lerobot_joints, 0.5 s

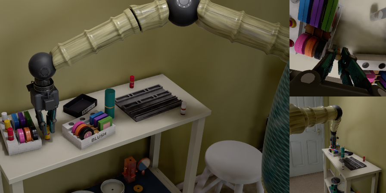R joints 105 -11 49 54 130 67 79, 871 234 57, 0 0 -100, -47 -88 0, 14. Torso joints 607. Base. Camera -4 1143 953, 41 -75 -52, -85 -52 6
{"j1.pos": 104.5, "j2.pos": -10.6, "j3.pos": 49.4, "j4.pos": 54.4, "j5.pos": 129.9, "j6.pos": 66.6, "j7.pos": 79.4, "grip.pos": 13, "t1.pos": 606.9, "forward.pos": 0.0, "left.pos": 0.0, "turn_left.pos": 0.0}

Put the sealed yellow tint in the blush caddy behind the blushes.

{"j1.pos": 106.8, "j2.pos": -7.1, "j3.pos": 53.9, "j4.pos": 58.7, "j5.pos": 126.3, "j6.pos": 69.0, "j7.pos": 57.3, "grip.pos": 9, "t1.pos": 607.0, "forward.pos": 0.1, "left.pos": 0.0, "turn_left.pos": 0.0}
